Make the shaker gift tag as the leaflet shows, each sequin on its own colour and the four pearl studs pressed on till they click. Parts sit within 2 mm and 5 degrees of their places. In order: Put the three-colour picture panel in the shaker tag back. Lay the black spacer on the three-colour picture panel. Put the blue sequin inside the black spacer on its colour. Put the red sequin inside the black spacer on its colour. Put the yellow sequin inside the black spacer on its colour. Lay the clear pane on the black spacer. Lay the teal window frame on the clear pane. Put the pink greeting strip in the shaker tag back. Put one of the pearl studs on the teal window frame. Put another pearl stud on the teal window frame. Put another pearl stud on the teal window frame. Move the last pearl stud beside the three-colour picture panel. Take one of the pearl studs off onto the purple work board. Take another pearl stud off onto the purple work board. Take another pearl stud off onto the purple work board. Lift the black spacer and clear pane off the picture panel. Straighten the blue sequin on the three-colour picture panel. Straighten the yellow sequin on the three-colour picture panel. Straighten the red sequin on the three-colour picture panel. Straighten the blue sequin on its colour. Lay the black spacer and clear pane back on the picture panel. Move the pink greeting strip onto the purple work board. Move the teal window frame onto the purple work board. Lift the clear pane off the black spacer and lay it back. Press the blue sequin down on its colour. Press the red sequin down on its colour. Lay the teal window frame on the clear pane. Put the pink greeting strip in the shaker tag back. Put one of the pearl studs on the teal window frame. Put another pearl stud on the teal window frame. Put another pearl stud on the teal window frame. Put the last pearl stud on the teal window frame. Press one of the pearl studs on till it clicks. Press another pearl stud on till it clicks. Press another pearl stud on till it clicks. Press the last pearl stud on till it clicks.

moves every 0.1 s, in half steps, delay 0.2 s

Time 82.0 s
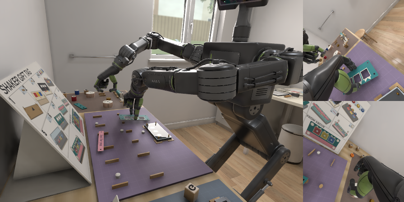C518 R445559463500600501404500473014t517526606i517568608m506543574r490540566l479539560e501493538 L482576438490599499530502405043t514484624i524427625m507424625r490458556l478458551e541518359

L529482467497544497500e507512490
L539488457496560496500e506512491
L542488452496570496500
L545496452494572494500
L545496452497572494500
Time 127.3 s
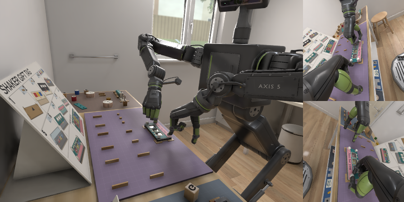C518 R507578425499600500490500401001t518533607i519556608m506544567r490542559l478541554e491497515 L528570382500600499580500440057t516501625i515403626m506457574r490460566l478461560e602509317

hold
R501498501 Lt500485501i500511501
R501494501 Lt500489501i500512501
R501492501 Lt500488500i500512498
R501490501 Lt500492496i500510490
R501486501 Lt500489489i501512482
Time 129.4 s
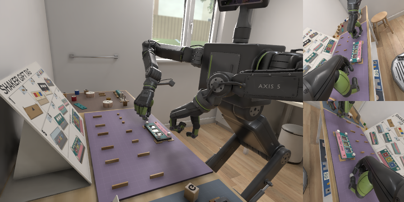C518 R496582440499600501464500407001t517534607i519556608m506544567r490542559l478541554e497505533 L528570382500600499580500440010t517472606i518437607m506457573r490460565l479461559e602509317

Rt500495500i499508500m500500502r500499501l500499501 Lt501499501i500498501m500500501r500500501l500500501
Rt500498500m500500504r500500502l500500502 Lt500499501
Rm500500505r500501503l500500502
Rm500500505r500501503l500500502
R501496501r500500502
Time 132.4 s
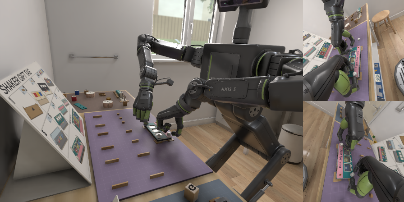C518 R497579422498600501490501401009t518530607i518564608m506543574r490540566l479539559e490498514 L518579397499600499580500440009t518470607i518436608m506457574r490460566l478461560e581513322

Rt500502500i500500499 Lt500498500i501505500
Ri500501499 Li500500499
Rt500502500 Lt500501500i500501499
R501498501t500502500 Lt500501498i500503498m500500499r500500499l501500499
Rt500503500 Lt500499498i501505498m500500497r500500497l501500497
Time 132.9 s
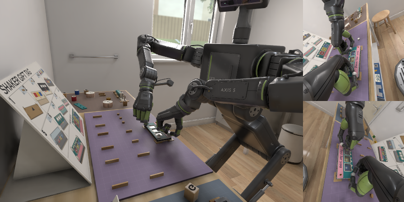C518 R497579421498600501490501401002t518535607i518561608m506543574r490540566l479539559e490498514 L518579397499600499580500440002t518465607i518441609m506457574r490460566l478461560e580514322

hold
Rt500499499i500498499 Lt501498499i501505498m500500497r500500497l500500497
Rt500501497i500496498m500500498r500500498l500500498 Lt501497499m500500497r500500497l500500497
Rt500504496i501493497m500500497r500500497 Lt501496499i501506498m500500497r500500497
Ri501494498m500500497r500500497l501500497 Lt500495498i501507497m500500497r500500497l501499498
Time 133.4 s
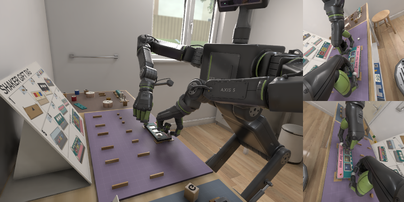C518 R497579422499600501490501401001t518537607i518562608m506544574r490540566l479539559e490498514 L518579397499600499580500440001t518466605i519442608m506457571r490460563l479461557e580514322

R501496501t501503499m500500497r500500497 L503498500m500500497r500499497l501499498
R501494501m500500497r500500497l501501498 L503494500m500500497l501499498
R501490501t501504499m500500497r500500497l500500498 L503490500m500500497r500499498l500499498
R501488501t500503499m500500497r500500497l500500498 L503488500m500500497r500499498
R501484501t500501500i500498499m500500497r500500497l500500498 L503484500
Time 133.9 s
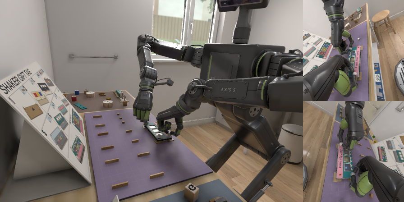C518 R497579421498600501490501401000t518537605i518560607m506544570r490540562l479539556e490498514 L518579397500600499580500440001t518465606i518442608m506457566r490459559l479460553e581513322

R500480503r500501498 L501480499m500499498r499499499l500499499
R492480511499506499500m500501499l500501499 L503480489
R480482526500514500500r499502500l500501500 L508486472
R461492548500526500500m500500501e516498549 L514496441m500499500r500499499
R445504564500534500500 L518508419
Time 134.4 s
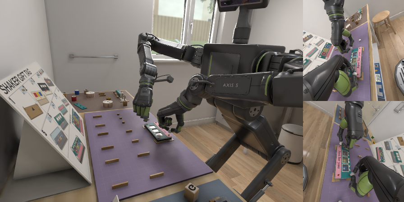C518 R496575422499600500488500401000t518537606i518560607m506544566r491541558l479540553e491495516 L519575396499600499580500440001t518466606i518443608m506456563r490458557l478458551e582511321

R454520555500530500500 L515522431
R471532536500520500500 L510532456e534506491
R486528517r500500501 L504528479
R496516507501502501500 L501514493
R501506501l500500501 L501506501
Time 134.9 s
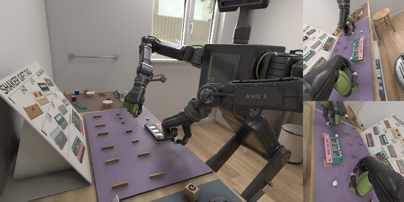C518 R486578435499600500465500406000t518537606i518560607m506544567r490542559l478541553e495499528 L522579380499600499580500440002t518466606i518443608m506455563r490457556l478458551e596512317

hold
hold
R503498500
hold
hold
R501506501 L501504501
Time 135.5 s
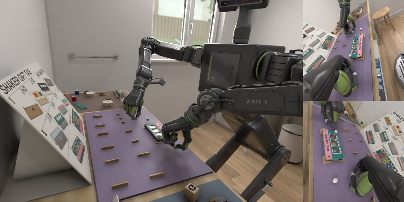C518 R485581435499600501464501407000t518537606i518560607m506544567r490542560l478541554e495500528 L522581379499600499580500440002t518466606i518443608m506455563r490457556l478458551e597513317

R501512501 L501508501
R500510500 L501508501
R500504500 L501504501t500496498i501505497
Rt500501500i500499500 L503502500t500499499i500502499
Rt500499500i500501500 Lt500501500i500499500
Rt500496500i500503500 Lt500504501i500497500
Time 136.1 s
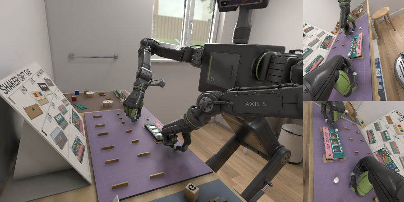C518 R485583435499600501464501407000t518537606i518560607m506544567r490542560l478541554e494502527 L522583379500600499580500440002t518466606i518443608m506455563r490457556l478458551e596513317

R501500501i500504500 Lt500506501i499494500
Rt500496500m500500501r500500501 Lt500504500i499494500m500501502r500501501l500501501
Rt500497500m500500504r500500502l501499502 Lt500501500m500501505r500503503l500500503
Rm500500505l501499504 Lm500500506r500502506l500502505
Rt500498500m500500505r500500502 Lm500500506l500501503
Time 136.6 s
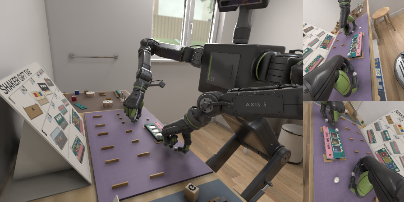C518 R485583435499600501464501407006t517533606i518563607m506544567r490542560l478541554e494502527 L522583379500600499580500440010t518471607i518437608m506455563r490458556l478458551e596513317

R503492500m500500504r500500502l500499503 L501492501m500500506r500500503l501502504
R503486500r500500502l500500502 L501486501m500501505r500500502
R501478501r500500502l500500501 L501478501r500500502l501501503
R501470501 L500470503r500500502
R500462503500506500500r500499501 L492470511r500500502l500500502
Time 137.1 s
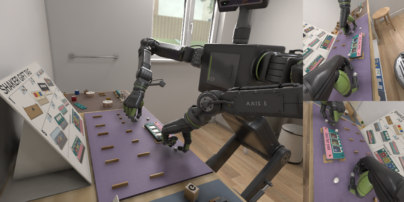C518 R485582435498600501464500407008t517530606i518564607m506544574r490542563l478539559e494501527 L522582379499600499580500440010t518470607i517436608m506456573r490460563l479461557e597513317

R500462506500512500500r500499501 L479472524r500500502l500500501
R500466514499528499500 L457480547
R497472523499544499500r500499501e509496517 L440484564e407488529
R496480524499552501500e504500510 L448488558
R497488523499550501500e500504503 L468488536
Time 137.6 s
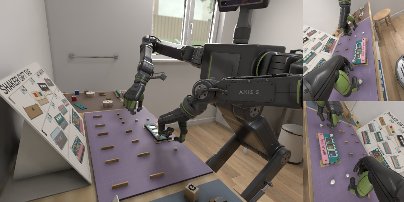C518 R485573437499600501455500411009t517530606i518564607m506544574r490541565l478539559e496498530 L517576384499600499580500440009t518470607i517436608m506457574r490460566l479461560e590511319

R502494516500532500500 L487496516
R501496504500512500500 L497502503
L503506500
R501498499
R503498500 L503500500
